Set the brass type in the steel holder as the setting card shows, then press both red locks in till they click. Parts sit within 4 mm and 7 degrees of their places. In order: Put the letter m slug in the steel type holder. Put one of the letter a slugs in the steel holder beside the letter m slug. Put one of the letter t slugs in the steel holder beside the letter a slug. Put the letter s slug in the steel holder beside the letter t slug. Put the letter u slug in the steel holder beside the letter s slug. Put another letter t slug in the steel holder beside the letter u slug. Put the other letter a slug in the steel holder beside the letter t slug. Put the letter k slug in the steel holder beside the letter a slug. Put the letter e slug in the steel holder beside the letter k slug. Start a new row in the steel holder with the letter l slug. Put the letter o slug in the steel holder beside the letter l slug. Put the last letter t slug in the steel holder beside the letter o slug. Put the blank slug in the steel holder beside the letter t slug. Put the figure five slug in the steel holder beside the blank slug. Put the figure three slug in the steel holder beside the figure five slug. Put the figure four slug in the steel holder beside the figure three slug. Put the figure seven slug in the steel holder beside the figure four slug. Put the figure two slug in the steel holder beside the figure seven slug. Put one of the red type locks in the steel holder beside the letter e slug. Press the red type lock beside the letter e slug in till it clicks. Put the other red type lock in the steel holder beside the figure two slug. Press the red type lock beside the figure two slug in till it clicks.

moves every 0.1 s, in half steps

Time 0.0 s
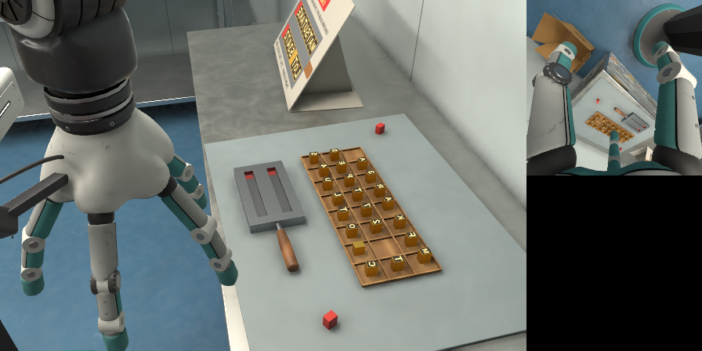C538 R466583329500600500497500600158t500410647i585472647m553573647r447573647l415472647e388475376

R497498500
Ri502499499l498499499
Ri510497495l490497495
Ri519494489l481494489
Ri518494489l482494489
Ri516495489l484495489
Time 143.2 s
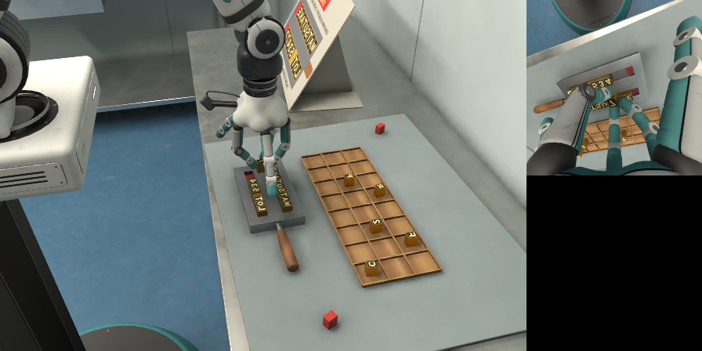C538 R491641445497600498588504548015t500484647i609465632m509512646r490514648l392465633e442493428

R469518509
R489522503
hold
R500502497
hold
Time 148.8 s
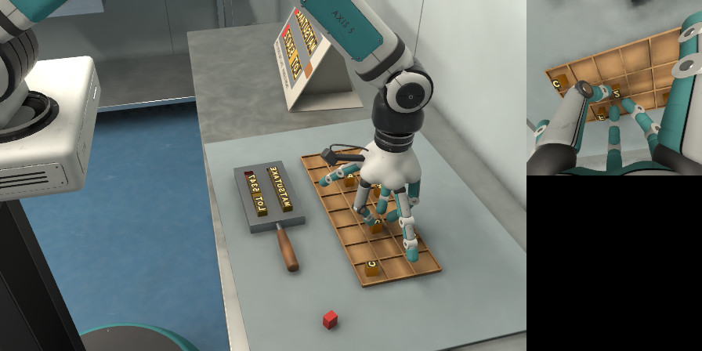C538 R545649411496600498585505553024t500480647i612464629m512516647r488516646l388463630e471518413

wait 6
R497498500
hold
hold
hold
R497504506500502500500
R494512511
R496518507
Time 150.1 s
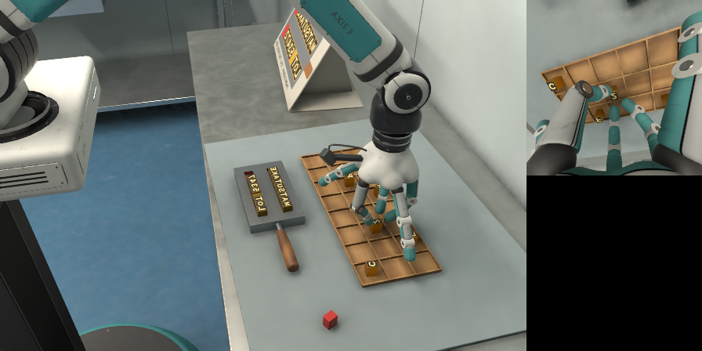C538 R544650413496600497585505552024t500480647i612464629m512516647r488516646l388463630e471519414

R497518503t500502500m499499500r501499500
R499514499t500505500m497496500r502496500
R499506499t500505500
Rt500505500m497496500r503496500
Rt500500499m497495500r501500500
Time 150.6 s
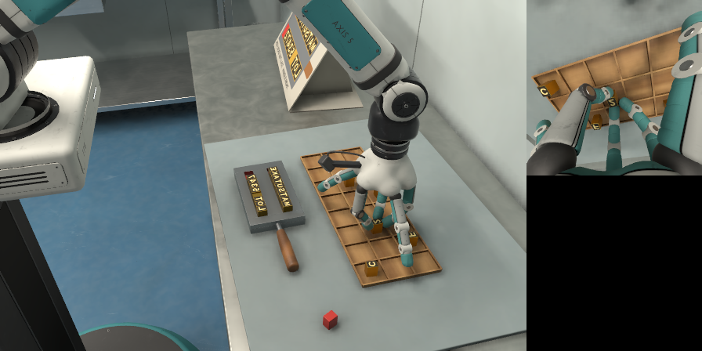C538 R544654413496600497585505552016t500484647i612464629m509513647r490514647l388463630e473521414

Rt500502499i499500501m499499499r501499499l501500501
R499500499i498500502l502501502
Rl503501503
Ri497501503
R499488499l502501502
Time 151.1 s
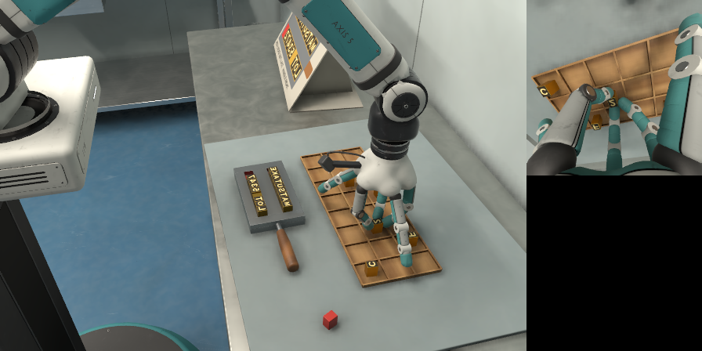C538 R544654413496600497585505552015t500485647i610464631m509512646r490515647l390464632e473521414

R499470499
R493450502r501498499
R485436507
R466446520500502500500
R441472535
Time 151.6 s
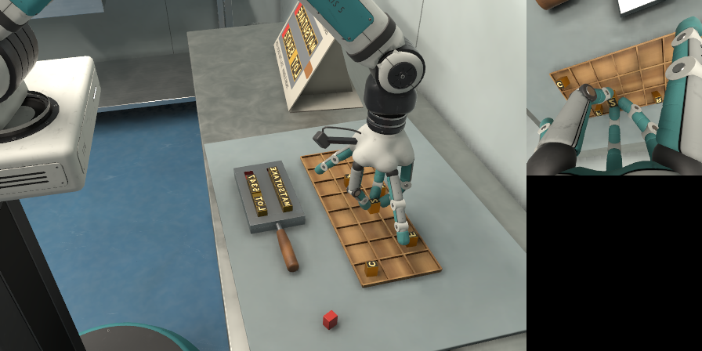C538 R541642415496600497586505551016t500485647i609465633m508512646r490515647l391465633e466512415

R419492549
R405498558
R398498562500502500500
R395498562
R395498562501502501500
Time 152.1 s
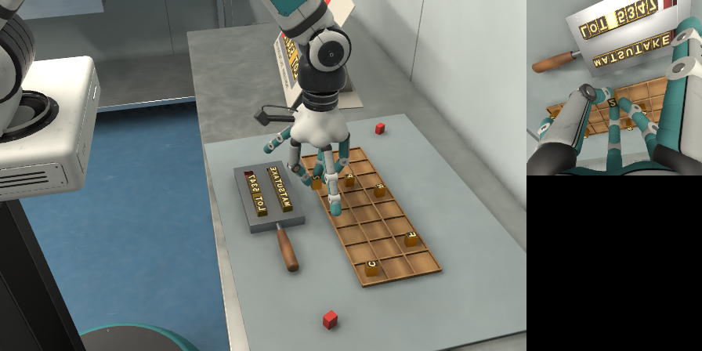C538 R515641432497600497586504550016t500485647i609465633m508512646r490515647l391465633e453500423

R398498562
R400498559501502501500
R407498555
R424504543
R451514528
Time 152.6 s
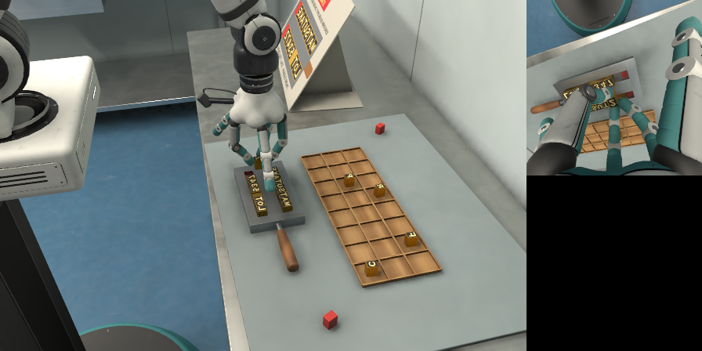C538 R490641448497600497587504549016t500485647i609465633m508512646r490515647l391465633e441493430

R475520514
R490518504
R497510497
R499502496
hold
